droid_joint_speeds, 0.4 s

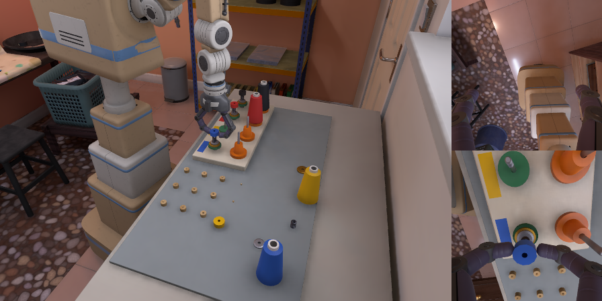R joints 15 136 -116 133 4 1 158, -59 -531 938, 0 0 -100, 7 -100 0, 26, tips 0 -23 130, 0 20 131. L joints 120 3 -122 73 -70 36 -112, 454 134 1057, 0 0 -100, 0 -100 0, 126, tips 0 75 146, 0 -74 147. Torso joints 547. Base. Camera -696 -1009 1480, 66 45 -60, 57 -82 0

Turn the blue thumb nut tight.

[-0.07, -0.02, 0.00, 0.03, 0.07, -0.03, -1.99, 0.72, 0.000, -0.001, 0.000, 0.000, 0.007, 0.000, 0.00, 0.00, 0.00, 0.00, 0.00, 0.00, 0.00, 0.00, 0.000, 0.000, 0.000, 0.000, 0.000, 0.000, 0.000, 0.000, 0.000, 0.000]
